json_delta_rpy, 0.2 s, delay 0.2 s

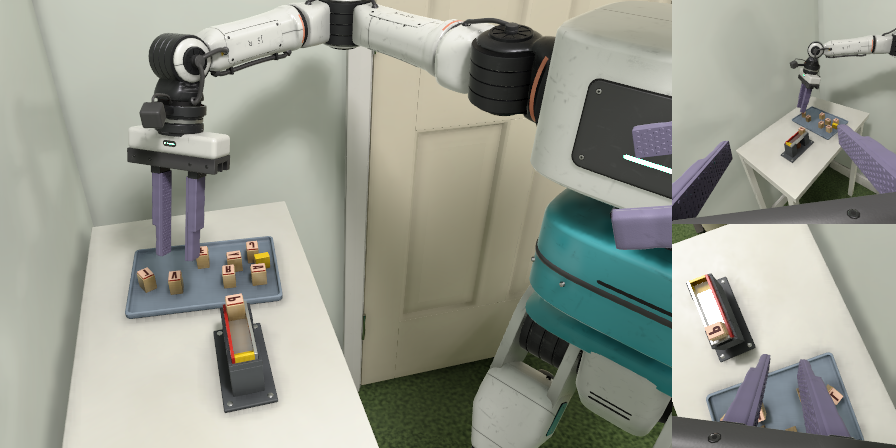R 394 -518 128, 27 15 -95, 47 -89 0, 34. L 314 12 415, 26 -89 -37, -96 -28 0, 128. Base. Camera 719 105 614, -60 -58 -55, -70 72 0

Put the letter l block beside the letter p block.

{"right": {"position": {"x": 3.7, "y": -24.1, "z": -14.4}, "rotation": {"roll": 0.4, "pitch": -1.4, "yaw": -7.4}}}
